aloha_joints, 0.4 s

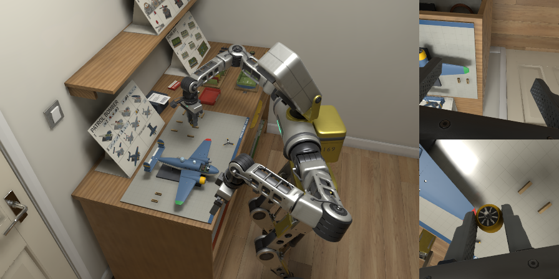R joints 113 51 -113 98 -77 83 7, 459 -262 174, 0 0 -100, 59 -81 0, 31. L joints -8 107 29 128 111 -76 15, 359 281 271, 29 -17 -94, 50 86 0, 110. Torso joints 388. Base. Camera 400 1031 1228, -1 -74 -67, -100 4 -3
[-0.143, 1.866, 0.503, 2.231, 1.932, -1.322, 0.254, 1.00, 1.971, 0.899, -1.978, 1.715, -1.337, 1.455, 0.123, 0.28, 0.388, 0.000, 0.000, 0.000]

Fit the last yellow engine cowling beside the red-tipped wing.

[-0.143, 1.865, 0.502, 2.230, 1.932, -1.322, 0.254, 1.00, 1.946, 0.794, -1.971, 1.766, -1.354, 1.531, -0.078, 0.00, 0.388, 0.000, 0.000, 0.000]
